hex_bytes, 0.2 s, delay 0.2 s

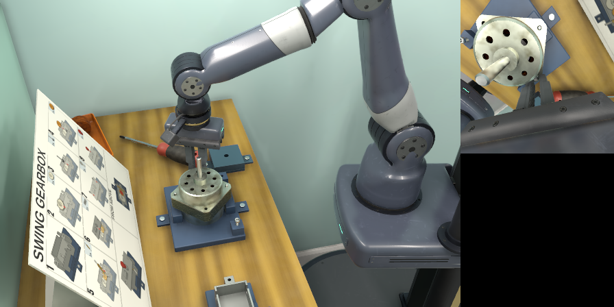R -79 707 819, 0 100 1, -98 0 20, 12. Base. Camera 791, -1 63 77, 100 1 0

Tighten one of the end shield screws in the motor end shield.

7F881C80A7F281037DC6D800800800
